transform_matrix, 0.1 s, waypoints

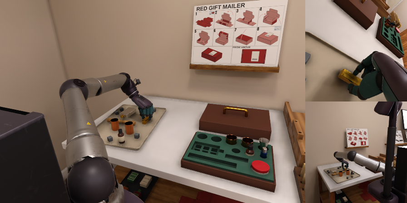R 636 153 28, 0 0 -100, -2 -100 0, 12, tips 15 27 124, 15 64 126, 6 43 74, -10 40 66, -21 39 60. Base. Camera -203 -313 521, 82 42 -39, 42 -90 -7
matrix: 1.000 -0.024 -0.004 0.636 -0.024 -1.000 0.004 0.153 -0.004 -0.004 -1.000 0.028; gripper: 0.012; thumb: 0.015 0.027 0.124; index: 0.015 0.064 0.126; middle: 0.006 0.043 0.074; ring: -0.010 0.040 0.066; little: -0.021 0.039 0.060
base: 0.000 0.000 0.000

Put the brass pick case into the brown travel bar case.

matrix: 1.000 -0.016 -0.003 0.636 -0.015 -1.000 0.006 0.153 -0.003 -0.005 -1.000 0.027; gripper: 0.000; thumb: 0.015 0.032 0.124; index: 0.016 0.057 0.126; middle: 0.006 0.043 0.075
